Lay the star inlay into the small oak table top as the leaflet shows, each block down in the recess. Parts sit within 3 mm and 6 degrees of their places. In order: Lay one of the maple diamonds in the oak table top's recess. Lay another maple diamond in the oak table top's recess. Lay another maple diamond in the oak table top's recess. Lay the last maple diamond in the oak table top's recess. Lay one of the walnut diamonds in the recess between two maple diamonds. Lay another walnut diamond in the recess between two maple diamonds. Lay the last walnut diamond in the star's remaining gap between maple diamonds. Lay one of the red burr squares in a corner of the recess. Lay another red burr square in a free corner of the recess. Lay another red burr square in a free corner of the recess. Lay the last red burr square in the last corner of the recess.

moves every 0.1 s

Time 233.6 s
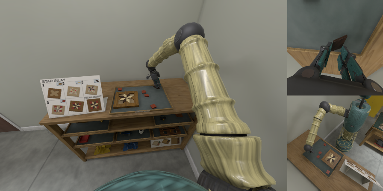C538 R531629460538592495516499599027e542514367

R457497475499496500500e479484490
R456500474499495500500e479486491
R457499474500495500500e479487490
R457499474500495500500e478488490
R457499474499494501500e478489490
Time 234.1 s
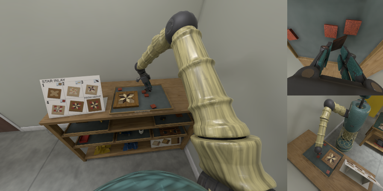C538 R507629446539592498506500600027e530507361

R457499475499494501500e478490490
R456500474500494500500e477492490
R457500474500495500500e476493490
R457500475500495500500e476494489
R457500475500495500500e476495490
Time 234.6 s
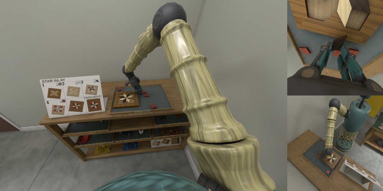C538 R483629433539592502495500600027e517502355

R458501475500496501500e476496490
R462503477499497501500e478498491
R472505483499498500500
R483506490500499500500
R493506496
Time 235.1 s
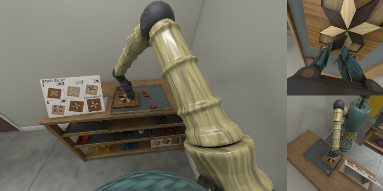C538 R468631424538592504491500600027e506501351

R498503498
R499501499
hold
R500500500
hold
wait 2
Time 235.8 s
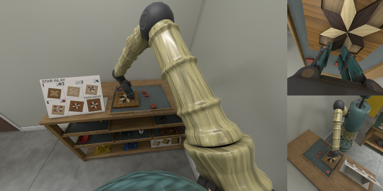C538 R468632424538592504491500600027e505502352

hold
R500502499500499500500
R501505499
R500505499
R498503500
R498502500
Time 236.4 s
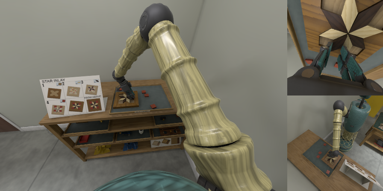C538 R467634423538592504490500600027e505503352

R499503499
hold
R500501500500500500510
R500500500500500500507
R500500500
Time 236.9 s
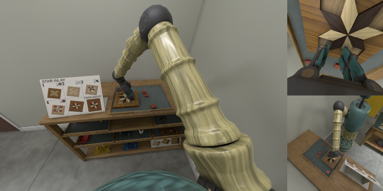C538 R467635423538592504490500600036e505503353

hold
hold
hold
R501494501
R503488504500498500503
R508486509500492500500
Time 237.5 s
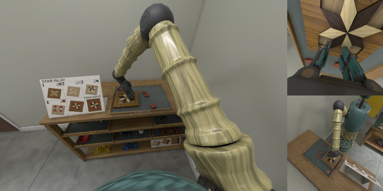C538 R468633424538592504489500599035e506502352

R512488513500487500506e513492499
R514492516500484500500e515494501
R513496517500482500503e516496503
R513499516500482500500e516498503
R512500515500482501500e517498503
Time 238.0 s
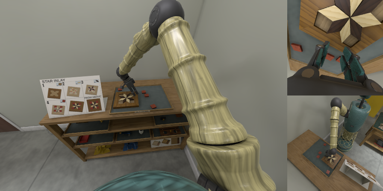C538 R475629432535592515461500592044e514500353

R511500514500482500500
R510499513500482500505
R510499513500483500500
R510499513500483500503
R509500513500482501500
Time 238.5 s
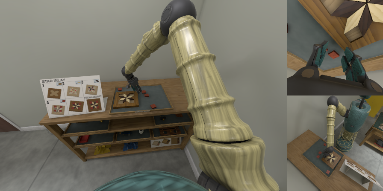C538 R481629440529593525433501574052e525499355

R509500512501482501503e520499503
R510500512501483500500e518499502
R509499512500482500500e521501504
R509500512500482500500
R510500513500483500500
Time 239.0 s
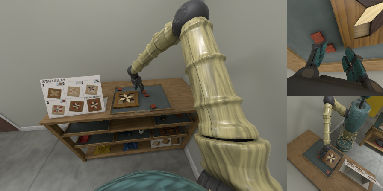C538 R485629446519593533414500550055e537500357

R510500513500483501500
R509500513500482501500
R511502513500482500500
R511503514500483500500e527510505
R511504514500483501500e527512506
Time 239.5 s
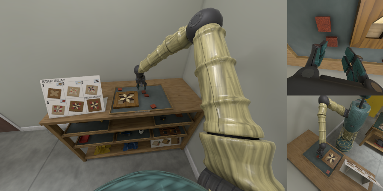C538 R492630454507593537401501516055e552505361

R511505513501484501500e527514506
R510507510501489500500
R506507506500494500500
R501504502500497500500
R499502500
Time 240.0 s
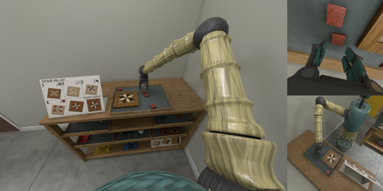C538 R496633459499593537400500498055e561511363

hold
R500500500
R500500500
hold
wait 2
R499507500500494500500
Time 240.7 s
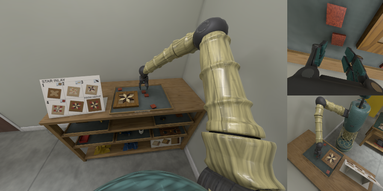C538 R496634459499593538400500497055e561511363

R498514501500489500500
R499516501500491500500
R499511500
R499505499
R499501499
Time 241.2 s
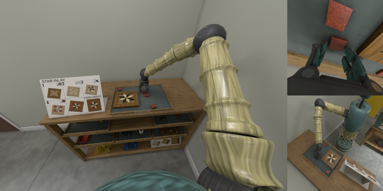C538 R496640459495593537401500487055e564516366

hold
R500501500
R500500500500500500460
R499499499500500500460
R499499499500500500460
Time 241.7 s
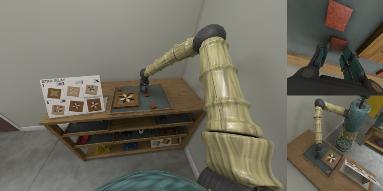C538 R495640459495593537401500487041e563516366

R500500500500500500460
R500500500500500500490
R500500500500500500490
R500500500500500500490
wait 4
R499493499
R496485499
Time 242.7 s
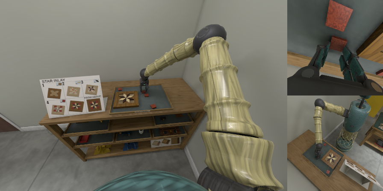C538 R495639459495593537401500487040e564516365

R487476496e495486493
R476473492
R466479488500501500500
R460490486
R458497485500501500500e467493499
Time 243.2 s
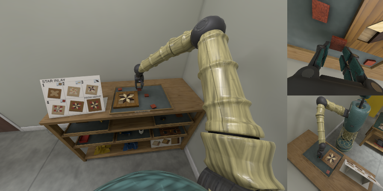C538 R484629455495593538401500488040e556509363

R458500486e465494499
R458499485e466497499
R458500485500501500500e467499499
R458500486e467499498
R458500486e467500498
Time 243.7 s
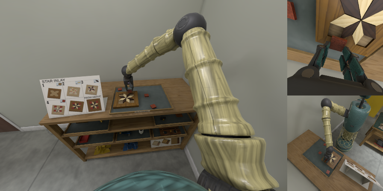C538 R459629447496593538401500489040e537508362

R458502485e468502498
R460503486500501500500e469504498
R470505490e475504498
R482506493
R492505496
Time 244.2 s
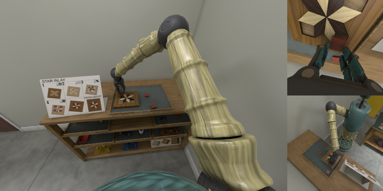C538 R441631441497593538400501490040e523509361

R498503499
R500502500
hold
hold
hold
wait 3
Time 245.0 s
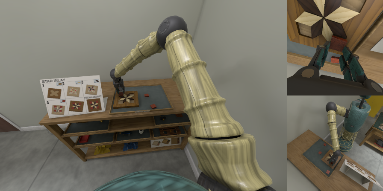C538 R440632441496593538400500490040e522510362

R499503500
R499506500500501500500
R499506499
R500503499
R501502499
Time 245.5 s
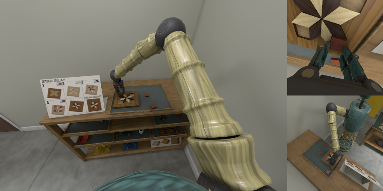C538 R440634441497593538400500491040e521511362

R501502499
R500502500
R499501500500500500510
R499500500500500500507
hold
